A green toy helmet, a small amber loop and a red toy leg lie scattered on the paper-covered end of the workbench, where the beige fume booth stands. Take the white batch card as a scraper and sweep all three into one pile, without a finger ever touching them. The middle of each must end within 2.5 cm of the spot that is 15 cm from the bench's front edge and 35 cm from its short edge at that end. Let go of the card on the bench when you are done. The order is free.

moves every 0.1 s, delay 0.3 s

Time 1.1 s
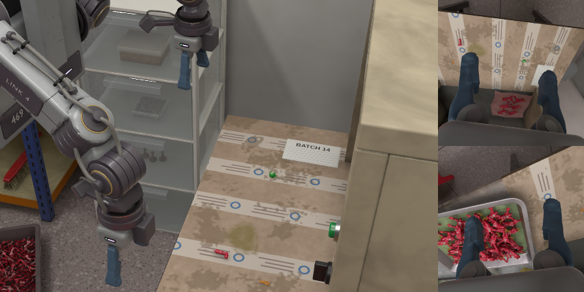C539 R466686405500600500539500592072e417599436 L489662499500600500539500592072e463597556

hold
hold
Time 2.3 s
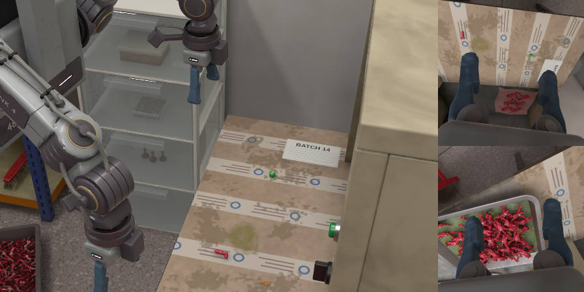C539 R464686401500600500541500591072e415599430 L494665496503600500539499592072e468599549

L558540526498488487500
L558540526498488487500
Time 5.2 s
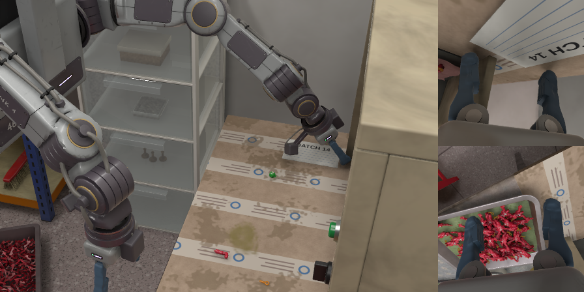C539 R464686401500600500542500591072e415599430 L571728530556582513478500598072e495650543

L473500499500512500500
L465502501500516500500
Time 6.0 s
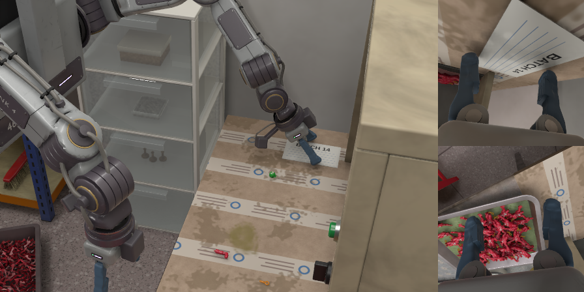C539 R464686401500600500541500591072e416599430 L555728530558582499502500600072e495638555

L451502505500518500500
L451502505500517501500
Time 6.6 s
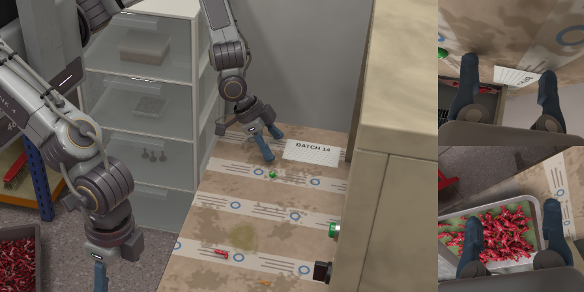C539 R464686401500600500541500591072e415599430 L533729532555582482532499595072e491631568

L469501504499510500500
L480501502
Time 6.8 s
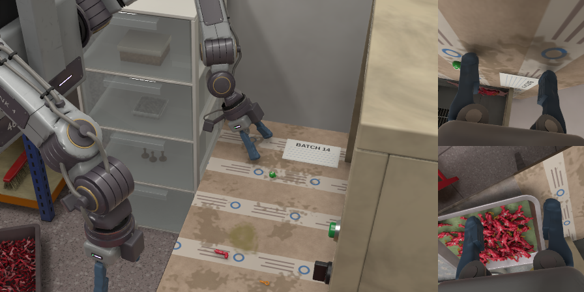C539 R464686401500600500541500591072e415599430 L525729533553582477540499592072e489629572

L490501501500504500500
hold
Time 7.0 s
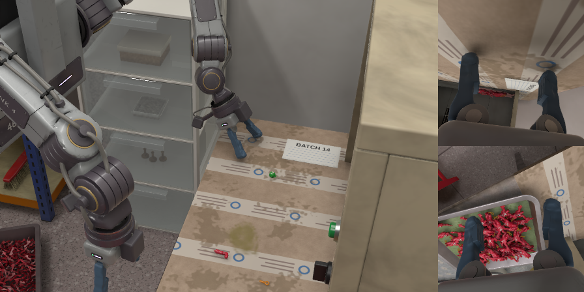C539 R464686401500600500541500591072e415599430 L519729534551582473547500588072e487629576

hold
hold
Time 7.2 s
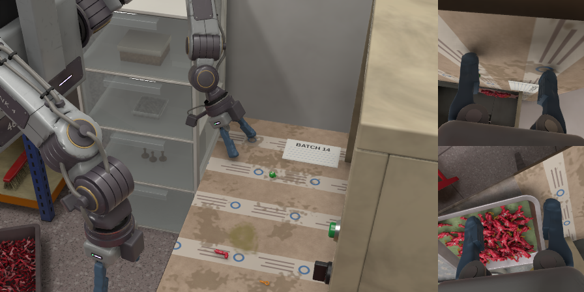C539 R464686401500600500542500591072e415599430 L516729534550582472549500587072e486629579

hold
L509494499500496500500
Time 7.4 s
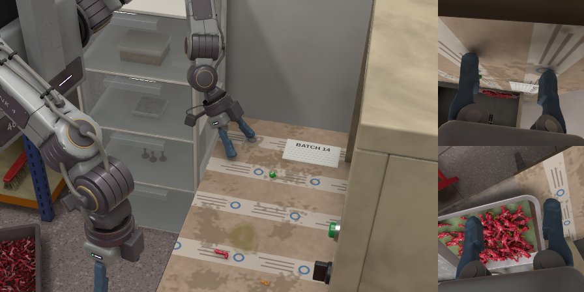C539 R464686401500600500542500591072e415599430 L515729534550582471551500586072e486629579

L520489499500492500500
L536487497500486500500
L549490496500481500500
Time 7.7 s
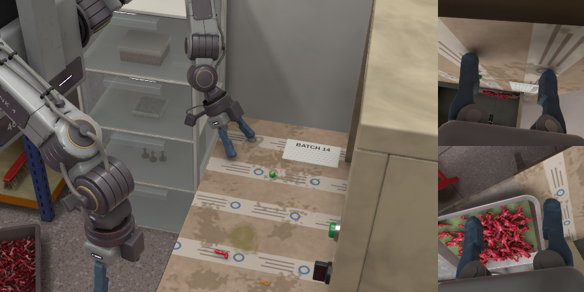C539 R464686401500600500541500591072e415599430 L515729534550582471551500586072e486630579

L558494496500478500500
L562497495500476500500
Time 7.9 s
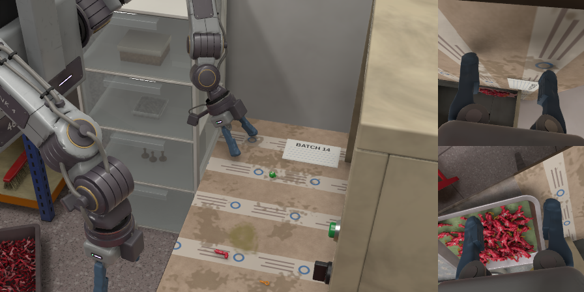C539 R463686401500600500541500591072e415599430 L518727534551582473547500588072e486628578

L563499495500475500500
L563499495500475500500
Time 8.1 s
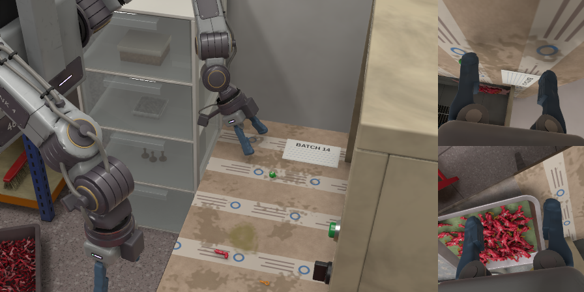C539 R464686401500600500542500591072e416599430 L526726533553582478538500593072e487627575

L562500495500475500500
L562500496500475500500
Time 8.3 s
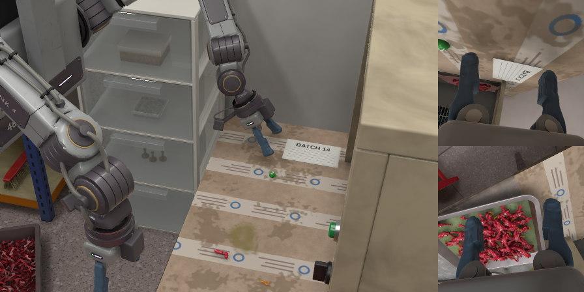C539 R464686401500600500542500591072e416599430 L536726533555582485526500597072e489627569

L559500496500476499500
L554500496500478499500
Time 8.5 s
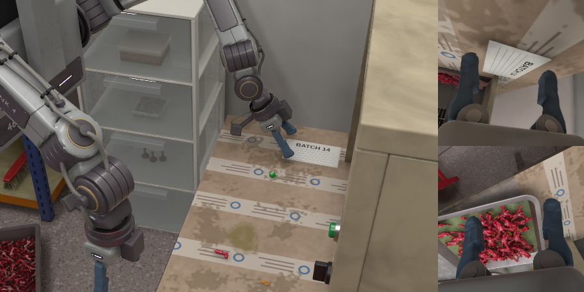C539 R464686401500600500541500591072e416599430 L546726532557582493512500599072e491630563

L544502496500482499500
L533505497500486500500
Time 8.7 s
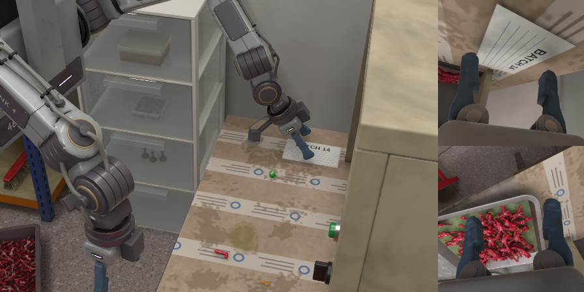C539 R464686401500600500541500591072e416599430 L556726532557582500499500600072e493633557

L521509498
L511511498
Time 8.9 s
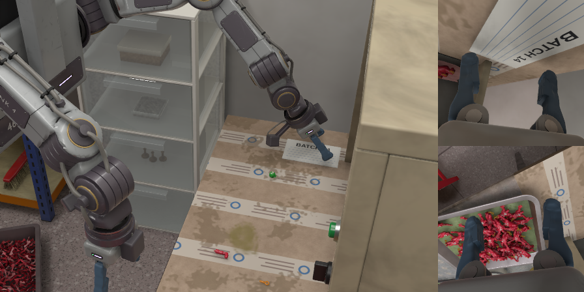C539 R464686401500600500541500591072e415599430 L564726531557582507487500599072e495639550

L505511499
L501509500
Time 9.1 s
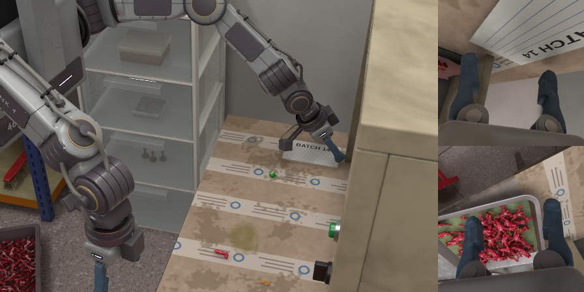C539 R464686401500600500541500591072e415599430 L569727530556582511480500598072e495644545

hold
L500503500
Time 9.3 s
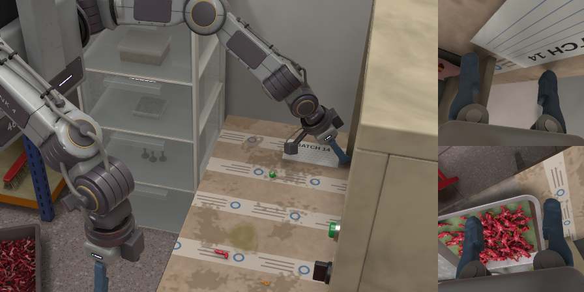C539 R464686401500600500541500591072e416599430 L571728530555582513478500597072e495648542

hold
hold
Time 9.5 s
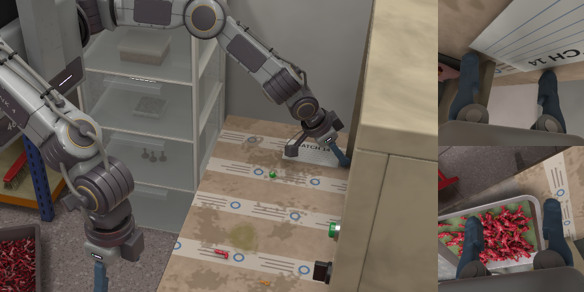C539 R464686401500600500541500591072e416599430 L571730530555582513478500597072e495650542

hold
L496501500
L492501500
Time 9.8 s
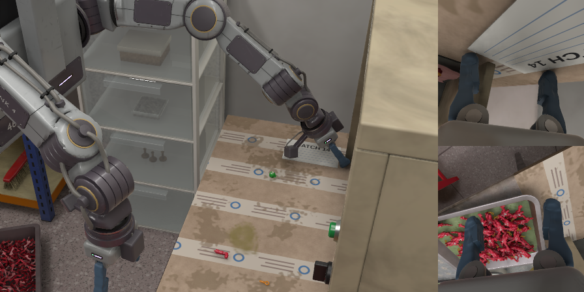C539 R464686401500600500541500591072e415599430 L571730530556582513478500597072e495651542

L485501500500503500500
L480501500500507500500
L473501500500511500500
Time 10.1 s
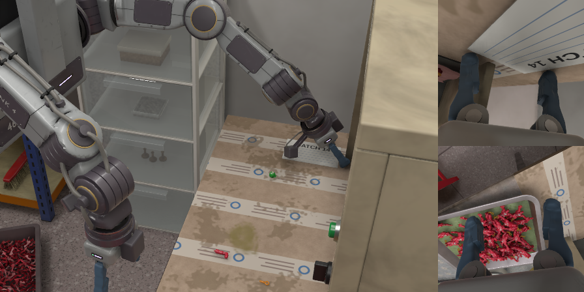C539 R464686401500600500542500591072e415599430 L571730530556582513478500598072e495650542

L466501500500514500500
L461501501500516500500e498474529
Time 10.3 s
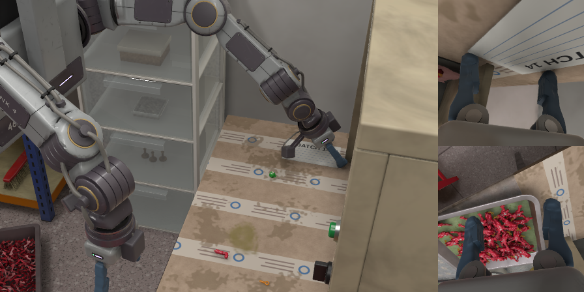C539 R464686400500600500541500591072e416599430 L569730530556582512479500598072e495649543

L457501502500517501500e497477532
L456501503500518501500e495478531
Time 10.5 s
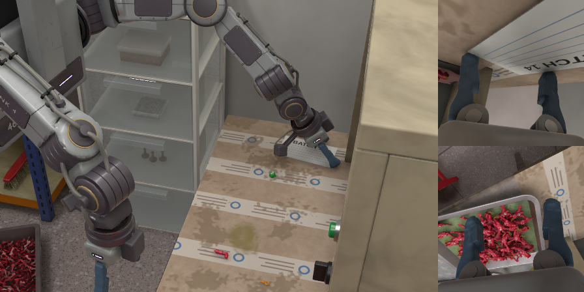C539 R464686401500600500541500591072e416599430 L565730530557582509485500599072e495645546

L455501503500517501500e494481529
L455502504500517501500
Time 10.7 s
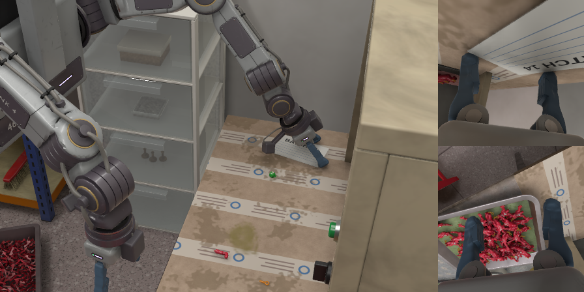C539 R464686401500600500541500591072e416599430 L559730530558581504494500600072e495641550

L456502504500516501500
L456502505500516501500
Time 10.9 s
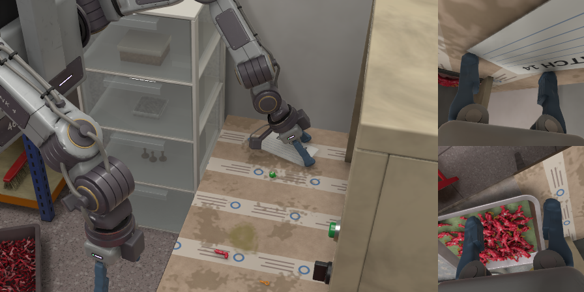C539 R464686401500600500541500591072e416599430 L552730531558582498503500600072e494637555

L455502505500515501500
L455502506500515501500
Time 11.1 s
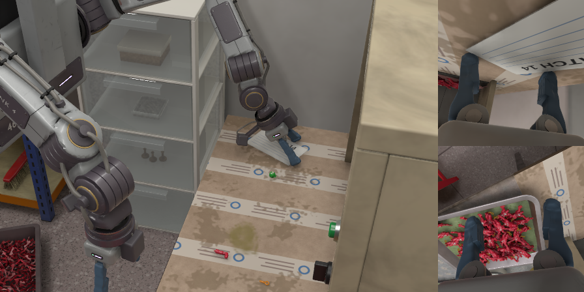C539 R464686401500600500542500591072e415599430 L545730531557582493512500599072e493634559

L455501506500514501500
L456502506500514501500
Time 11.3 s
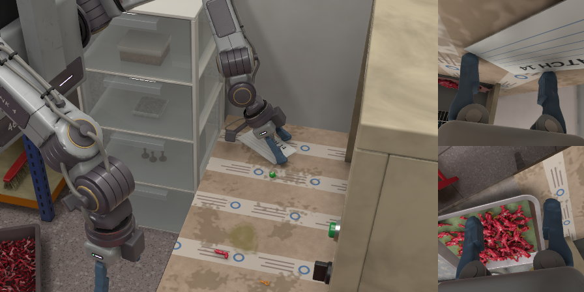C539 R464686401500600500541500591072e415599430 L539730532557581488521500598072e492632563

L457502506500513501500
L464502505501511501500
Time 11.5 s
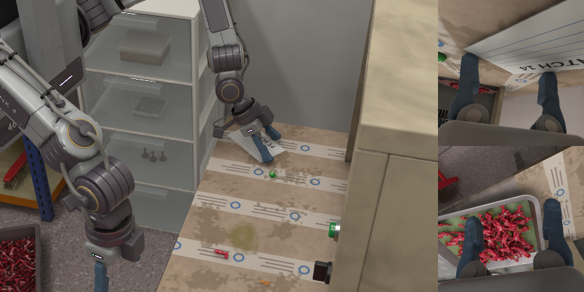C539 R464686401500600500541500591072e415599430 L532730532556581483528500596072e491631566

L472502505501509501500
L482502503
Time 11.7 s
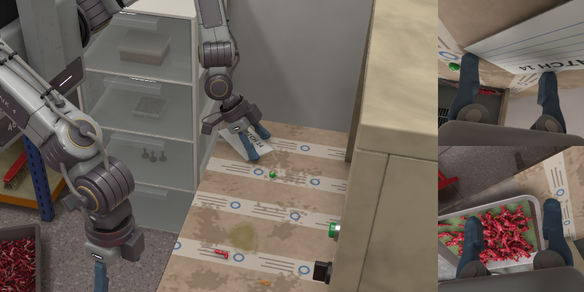C539 R464686401500600500541500591072e415599430 L525730533554581479535500593072e490629570

hold
hold
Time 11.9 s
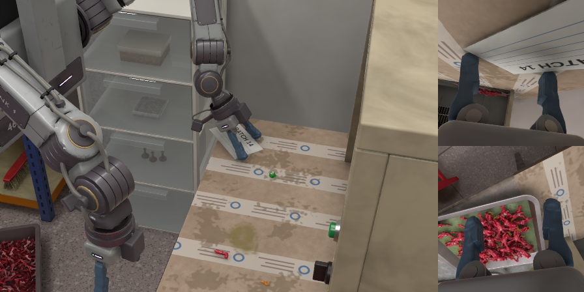C539 R464686401500600500542500591072e415599430 L519730534553581476541500591072e489629573

hold
hold
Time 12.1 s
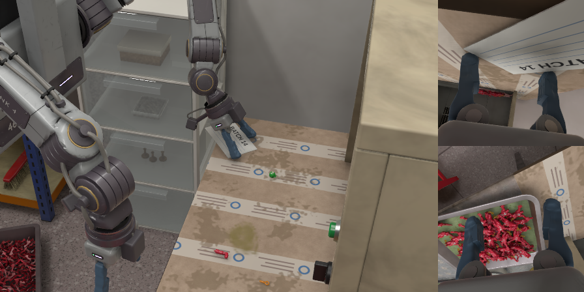C539 R464686401500600500542500591072e415599430 L517730534552581475544500590072e488629575

L500494500496499502460
L501485499492497502490
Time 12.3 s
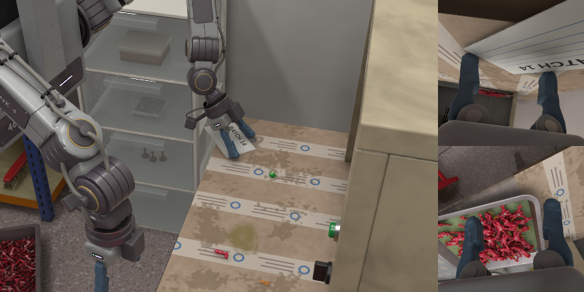C539 R464686401500600500542500591072e415599430 L516730534552581474544500590072e488629575

L502477500486494503460
L501475502481492504460e477497541
L497481507478490504460e473507550
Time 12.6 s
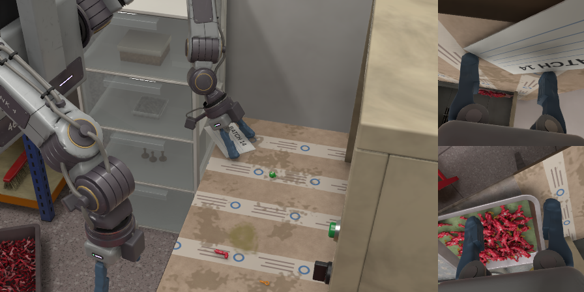C539 R464686400500600500541500591072e415599430 L516730534552582474544501590072e487629576

L492489511476490504464
L488495514476490504500
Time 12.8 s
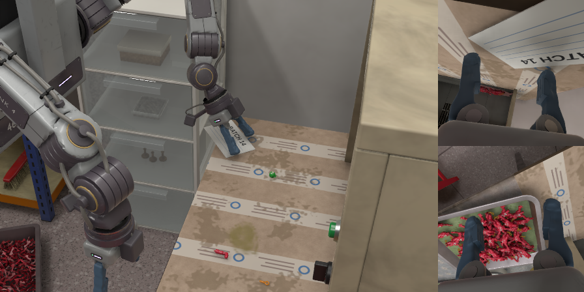C539 R463686401500600500541500591072e415599430 L516727534551581470542507591065e485627579

L487498514475490504500
L486498514475490504500
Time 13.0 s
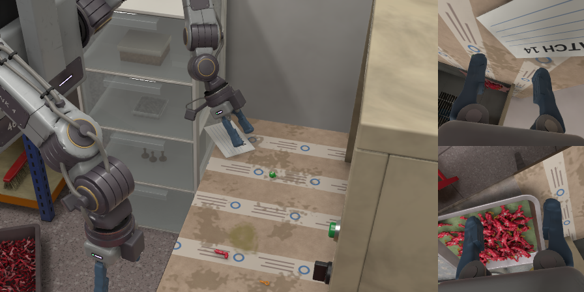C539 R464686400500600500541500591072e415599430 L516723535551578464537518591051e481627587

L487499514475490504500e485511519
L487498516475489505500e489511512
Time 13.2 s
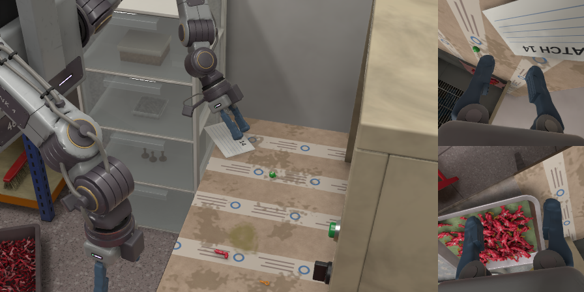C539 R464686401500600500541500591072e416599430 L515722537551574457531530590034e477630595

L487498517476489505500e495510506
L486498519476489504500e496512507
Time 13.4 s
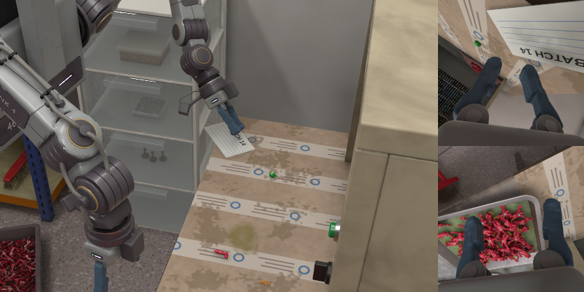C539 R464686401500600500541500591072e416599430 L512721540552569450525543587023e472633600

L484499521476489504500
L481500526476489504500
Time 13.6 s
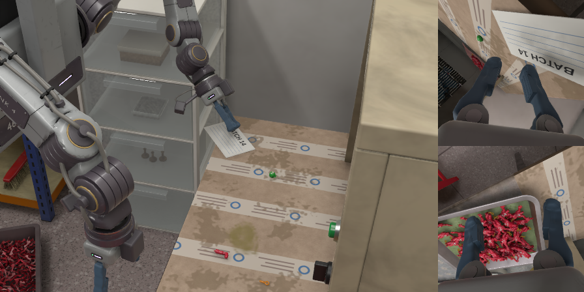C539 R464686401500600500542500591072e415599430 L510721542553564444519555581023e470635602

L478501530476490504500
L474502535475490504500
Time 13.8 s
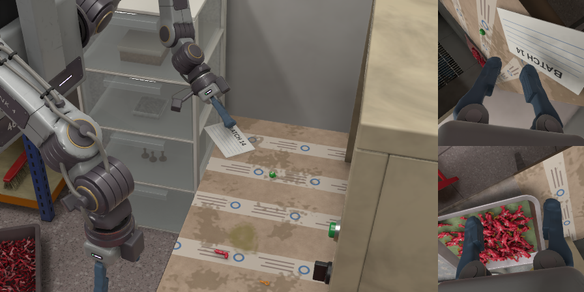C539 R464686401500600500542500591072e415599430 L508721544555558440513565574023e470636603

L473503536475490504500
L476509531475489504500
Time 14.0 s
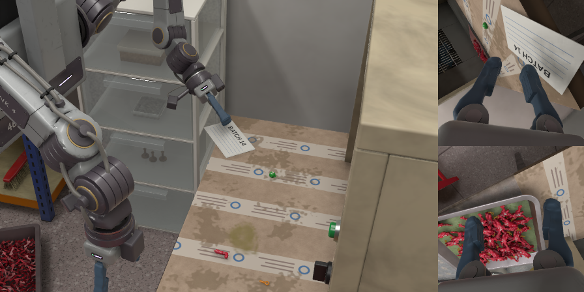C539 R464686400500600500541500591072e415599430 L506721548558551436507575566023e469639605

L481517524476490504500
L490525512477490504500
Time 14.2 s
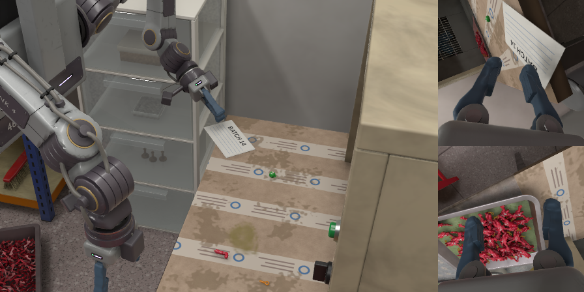C539 R464686401500600500542500591072e415599430 L502721553560544433502583556023e467642607

L498528501478490505500
L506524487481492504500
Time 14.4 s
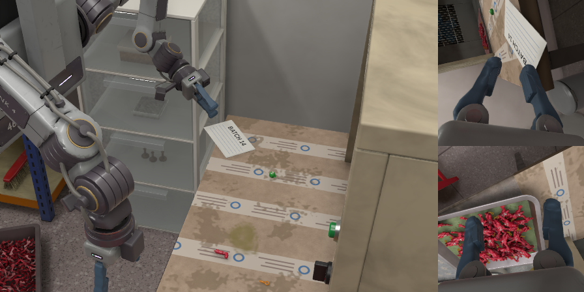C539 R464686401500600500541500591072e415599430 L498721558563536431497590544023e464647609

L512516477486493503500
L514509473491496502500
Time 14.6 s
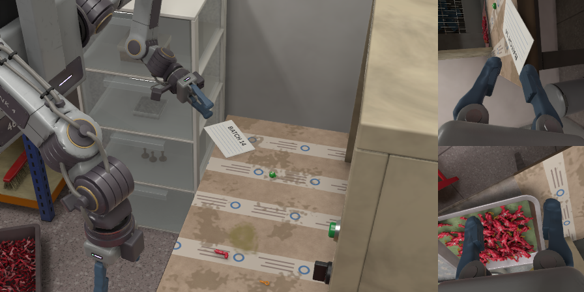C539 R464686401500600500542500591072e415599430 L495725561566528430493595532023e460655612

L513504476
L508502484
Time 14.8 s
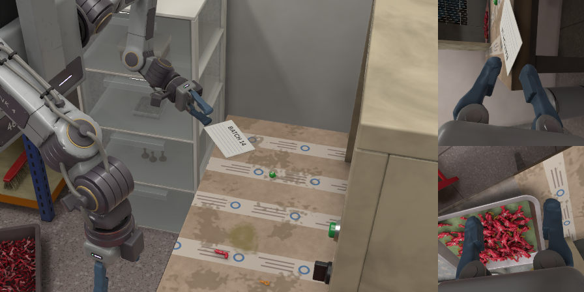C539 R463686401500600500542500591072e415599430 L496729560569522431490597520023e455663613

hold
L501500497
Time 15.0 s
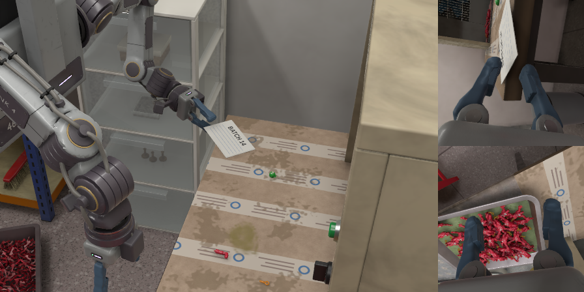C539 R464686401500600500542500591072e415599430 L498731556571518432488598514023e452668613

hold
hold
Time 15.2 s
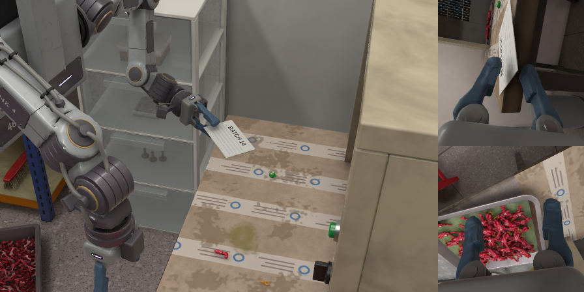C539 R464686400500600500542500591072e416599430 L500731553571517432488598512023e452670613

L500499500500500500477
L500497500
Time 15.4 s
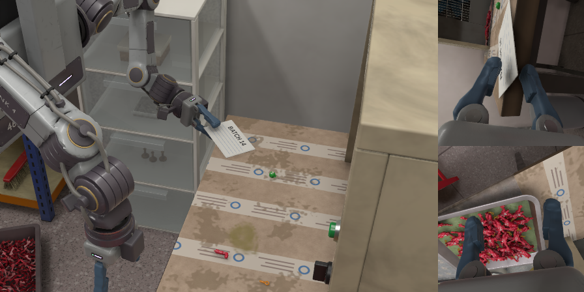C539 R464686401500600500541500591072e416599430 L500731552571518432487598512023e452670613

L500496500
L500496500
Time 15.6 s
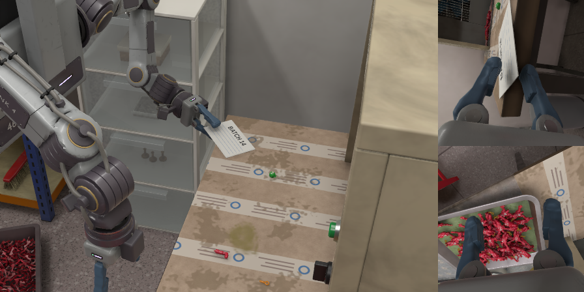C539 R464686401500600500541500591072e416599430 L500731552571518432487598512023e452670613

L501496500
L501495500
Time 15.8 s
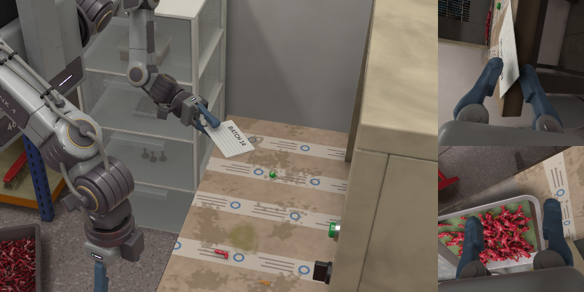C539 R464686401500600500541500591072e416599430 L500731552571518432487598512016e452670613

L502490501503502499500
L504483501506505499500
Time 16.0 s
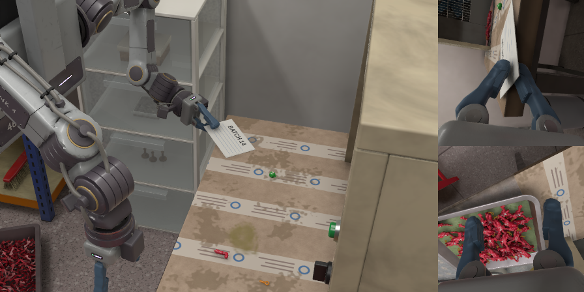C539 R464686401500600500541500591072e415599430 L500730552571518432487598512002e453669613

L510472501510510499500
L516464499513513499500
